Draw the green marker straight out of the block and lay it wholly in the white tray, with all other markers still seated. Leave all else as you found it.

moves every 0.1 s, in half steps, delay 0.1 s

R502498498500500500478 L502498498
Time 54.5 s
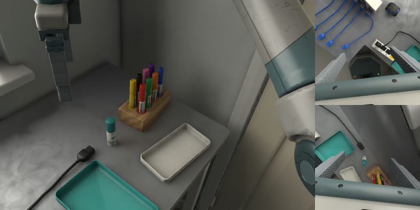C543 R457593370500600500479500598128e538527397 L446581252500600500479500598128e506528193

R506498501502504498500
R513498505505512497469
R524498513509522496500
R533498518515532495478
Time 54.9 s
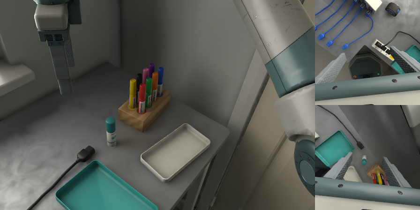C543 R458594371502600502485498599086e538526397 L446581252500600500479500598128e506528193

R540498524518540493500
R544498525520544493479
R544500525520544493500
R544500527521544496479
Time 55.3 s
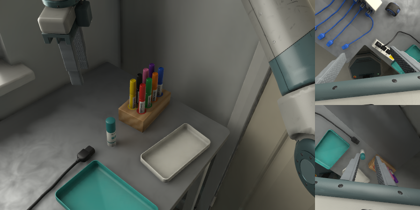C543 R465594375507599512509487599042e541522395 L446581252500600500479500598128e506528193

R544500527521542496500
R544498527521542498500
R544500525523542498500
R544500525522544500500
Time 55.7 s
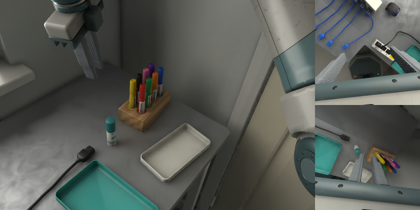C543 R472594380513597522534475591021e543517393 L446581252500600500479500598128e506528193

R542500524522544502500
R542500524522542502500
R542502524524542504500 L504498499
R542502524524542504500
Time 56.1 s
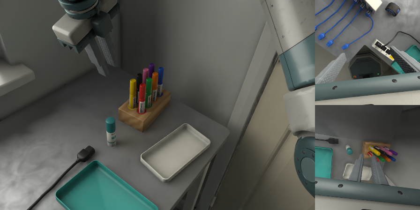C543 R479595384519593531556464575021e546513390 L446581252500600500479500598128e506528193

R540502524523542506500
R540502524523542508500
R540502524523540508500
R538502523524540511500
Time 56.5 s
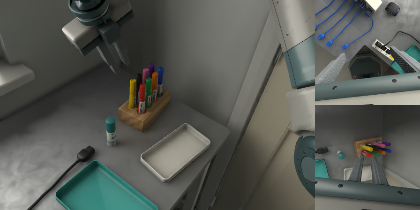C543 R485596388523590537572459555021e547510388 L446581252500600500479500598128e506528193

R537502521524540511500
R537504519524540513500
R535506519522540512500e501506504
R533506518522540514500e502512513
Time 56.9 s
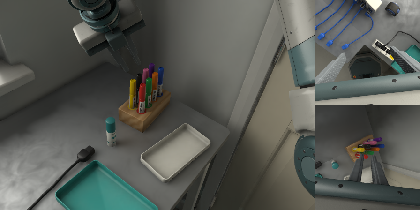C543 R492597393528585544587458526021e549506385 L446581252500600500479500598128e506528193

R531508518521540516500
R529508518523538517500
R528506515523538517500
R526506513523538519500e495496495
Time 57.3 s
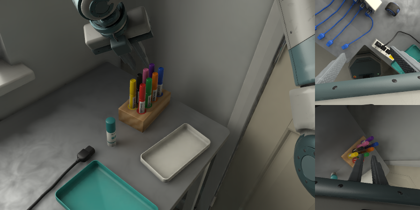C543 R497599396531582549594465499021e550506386 L446581253500600500479500598128e506528193

R524508513521538520500e499516514
R522510512520538522500e501522518
R521514510520538522500e496514511
R517512509520538522500
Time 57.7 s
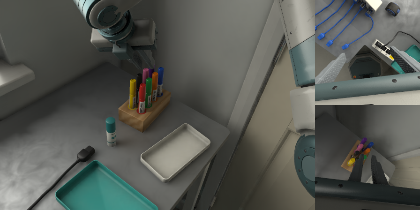C543 R500601398532579552594479474021e551508388 L446581253500600500479500598128e506528193

R513510505518536522500
R509510504516534521500
R508510501515528519500
R506510501511522516500
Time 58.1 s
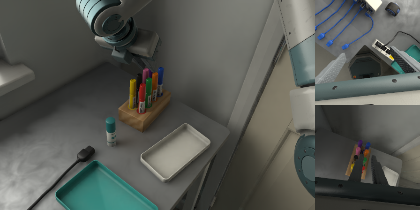C543 R502603399533578553588495453021e549507386 L446581252500600500479500598128e506528193

R504506501506516509500
R502502498503508505500
hold
hold
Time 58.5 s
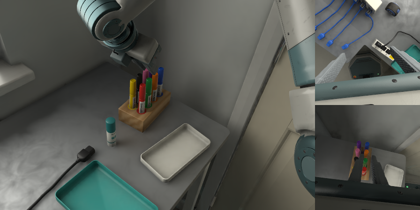C543 R502604400534578553585500447021e549506386 L446581253500600500479500598128e506528193

R502496498
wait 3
R504496499
R504494499
hold
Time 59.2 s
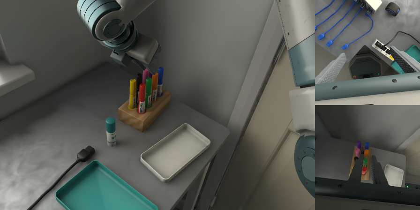C543 R502604400534578553585500447021e549506386 L446581253500600500479500598128e506528193

hold
hold
R502506500
R501516504500500502500
R501524506
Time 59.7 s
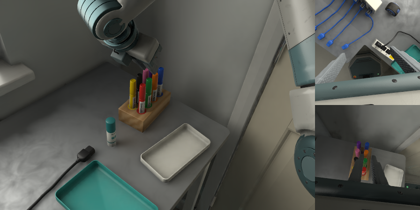C543 R502605400533578553585500447021e549507386 L446581252500600500479500598128e506528193

R501526506
R501528504
R502530502
R504532501
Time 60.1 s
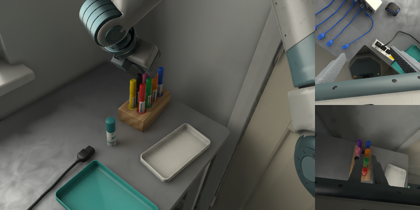C543 R502610401533578553585500447021e547509388 L446581253500600500479500598128e506528193

R504534499
R504532501
R504528501
R504520501
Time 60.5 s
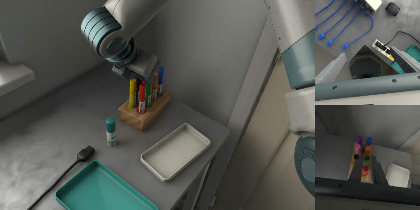C543 R502616401533578553585500447021e544512390 L446581253500600500479500598128e506528193

R502514498
R502506498
hold
hold
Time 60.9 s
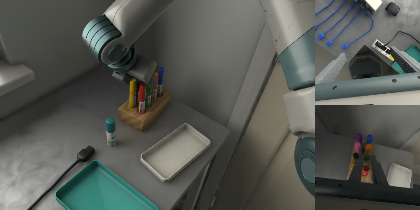C543 R502619401533578553585500447021e543514390 L446581253500600500479500598128e506528193

R502498498500500500479
hold
hold
hold
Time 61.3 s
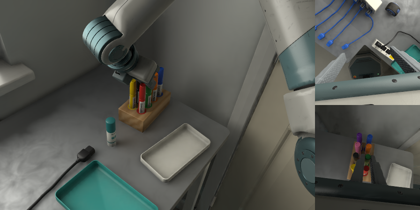C543 R502619401533578553585500447016e543514390 L446581252500600500479500598128e506528193

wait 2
R502484498
R502468498
R502442498
R502420498
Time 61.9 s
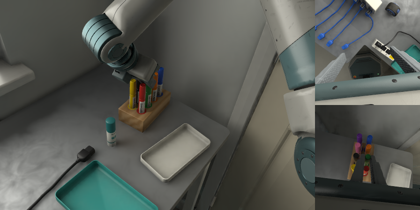C543 R502616401533578553585500447016e545511389 L446581253500600500479500598128e506528193

R504396499
R504380499
R504376499
R502382498
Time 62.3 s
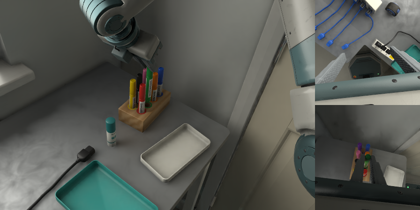C543 R502598401533578553585500447016e554503384 L446581252500600500479500598128e506528193

R502406498e529484489
R502430498e519506510
R504462501e507514518 L502498498
R502482500e498510510
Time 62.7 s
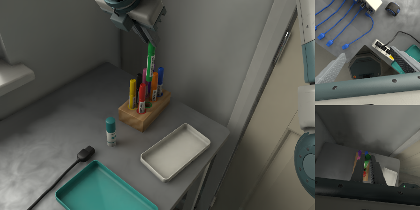C543 R503584401533578553585500447016e559501383 L446581252500600500479500598128e506528193

hold
hold
hold
hold
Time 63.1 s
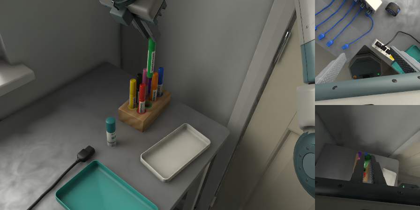C543 R502582401533578553585500447016e559502384 L446581252500600500479500598128e506528193

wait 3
R502498498
hold
hold
R506500489497492495500
R508502479494484489500
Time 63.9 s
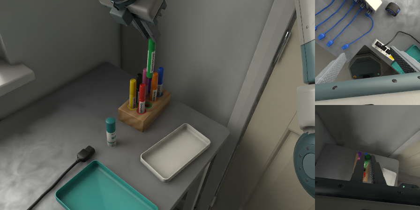C543 R502582401533578553585500447016e559502384 L446581252500600500479500598128e506528193

R512506468490476480500
R513508462489470473500
R514512458485466471500
R514514458485466471500
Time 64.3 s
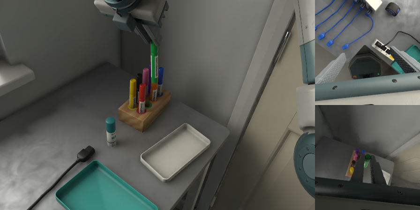C543 R504583396535577554591486461016e557502384 L446581252500600500479500598128e506528193

R516516458483466470500
R516518460483466470500
R514520460483466470500
R513522462483466470500
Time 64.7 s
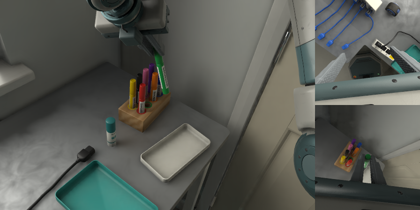C543 R506586389537576554593467483016e553504385 L446581252500600500479500598128e506528193

R513524462483466470500
R513526462481466470500
R513528464481468470500
R513528464481468470500
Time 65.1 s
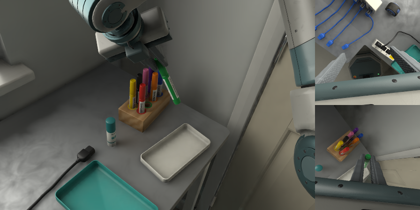C543 R508590384539574554588452503016e550505385 L446581252500600500479500598128e506528193

R511530465481468470500
R513530466481466470500
R510532467481466470500e458504486
R512532468481466470500e457496478
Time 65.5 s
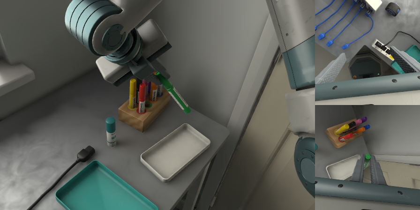C543 R509597377542573554572437529016e542509385 L446581252500600500479500598128e506528193

R510534469481468472500
R510534469481468472500
R511536472479468472500
R511536474479468470500
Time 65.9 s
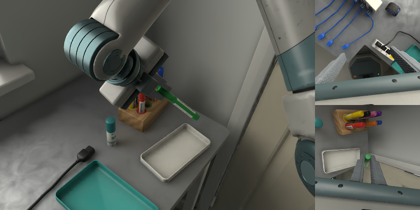C543 R511603372544571555552430549016e535510383 L446581252500600500479500598128e506528193

R511536474479470470500
R509538475479470470500
R509538475479468472500
R508538477479468472500
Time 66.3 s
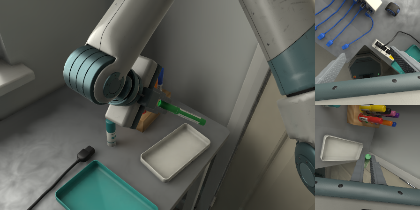C543 R512610368547570554528430566016e527515383 L446581252500600500479500598128e506528193

R508538477477468471500
R508540479477470469500
R508540481477470469500
R507540483479470470500
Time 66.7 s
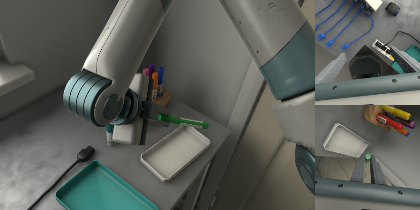C543 R513617364549568554502437578016e520521382 L446581252500600500479500598128e506528193

R507538483477470471500
R505538485477470471500
R505538485477470471500
R505538487477470471500
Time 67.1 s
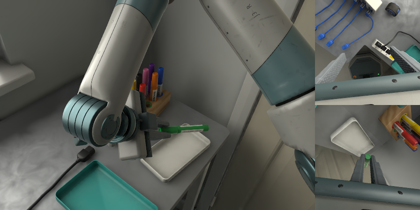C543 R514624361551567554476450583016e513527381 L446581252500600500479500598128e506528193

R506538489477470471500
R506538491475470471500e471544501
R506538491475470471500e471544501
R503538493475472471500e472544499
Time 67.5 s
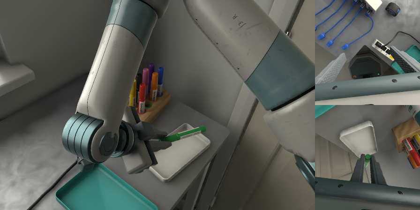C543 R514631359553565554454469583016e508534381 L446581252500600500479500598128e506528193

R503536493475472471500e472538495
R503534494475472471500e475534493
R503528496478476476500e479530494
R502522498483480481500e482514488
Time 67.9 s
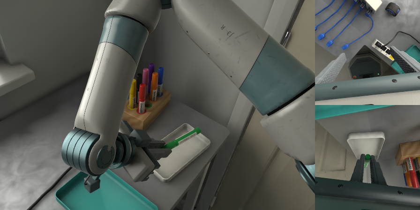C543 R515638359555563554436491576016e504540380 L446581252500600500479500598128e506528193

R502512498e486504487
hold
hold
hold
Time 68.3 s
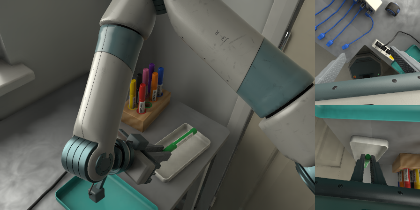C543 R514640358556563554431499572016e502540379 L446581252500600500479500598128e506528193

R502512498500500500500
R502526498
R500534498
R500532498
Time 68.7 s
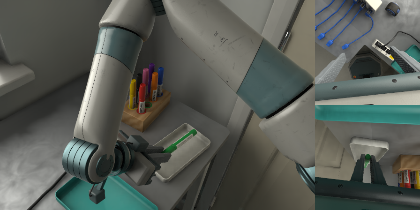C543 R515642358556563554431500572016e501541378 L446581252500600500479500598128e506528193

R502524498
R502516498
R502508500
R500502500498498500500
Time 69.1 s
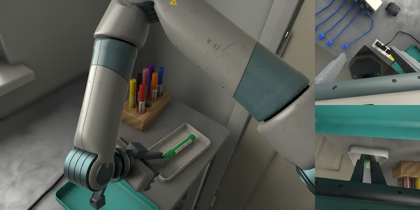C543 R514648358556563554431500572016e498544377 L446581252500600500479500598128e506528193

hold
R502498498
hold
R502498498502500500520
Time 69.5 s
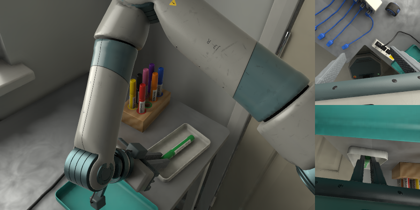C543 R514648359556563554430500571016e499544377 L446581252500600500479500598128e506528193

hold
hold
hold
R502494498
R502480498
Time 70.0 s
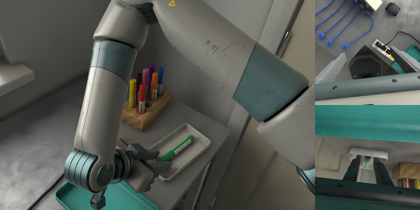C543 R514648358556563555430500571036e498544377 L446581252500600500479500598128e506528193

R503458496500500500534
R499426494
R496400491e540448516
R490390486
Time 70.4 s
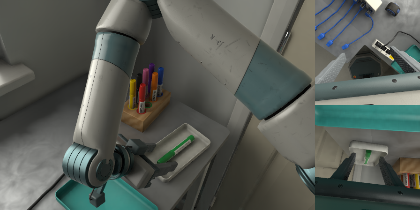C543 R514642358556563555430500571070e501540378 L446581252500600500479500598128e506528193

R488394486
R488410486
R490428486
R496456491
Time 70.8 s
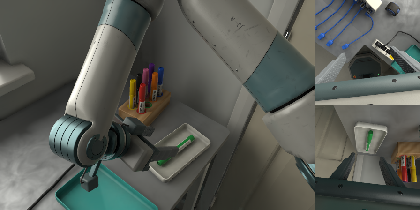C543 R512623356555563554430500571070e509529379 L446581252500600500479500598128e506528193

R499478496
hold
hold
R502498498
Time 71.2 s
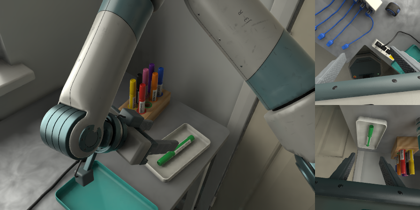C543 R511619355556563554430500571070e509527378 L446581252500600500479500598128e506528193

hold
hold
hold
hold
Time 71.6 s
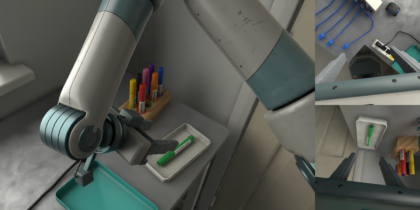C543 R511619355556563555430500571070e509527378 L446581252500600500479500598128e506528193

hold
hold
hold
hold
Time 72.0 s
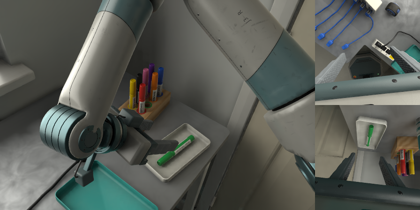C543 R511619355556563555430500571070e509527378 L446581252500600500479500598128e506528193

done
